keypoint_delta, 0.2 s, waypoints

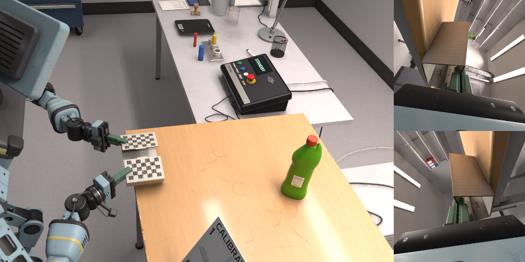R -151 1085 957, 68 -9 73, -3 99 15, 2. L -182 1081 1094, 93 -9 -36, -4 -99 15, 2. Base. Camera 1154, 6 67 74, 100 -8 0

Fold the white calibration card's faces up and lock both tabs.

R501498500498528505500519498 L501498502501528492499519499 B501499499
